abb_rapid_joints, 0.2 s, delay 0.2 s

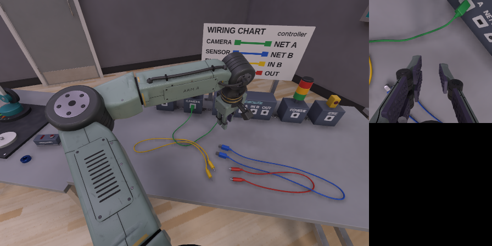R joints -47 107 79 112 -93 -81 -107, 737 -113 101, 34 -8 -94, 57 -77 28, 27. Torso joints 567. Base. Camera 240 6 505, 76 6 -65, 8 -100 0
MoveAbsJ [-46.9,107.3,79.1,112.1,-93.3,-81.1,-106.9], vmax, fine, tool0;
g_MoveTo 27.0;
Set_torso [567.0];
Set_base [0.0,0.0,0.0];

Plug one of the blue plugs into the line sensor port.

MoveAbsJ [-53.7,105.3,77.3,129.8,-89.2,-77.6,-146.4], vmax, fine, tool0;
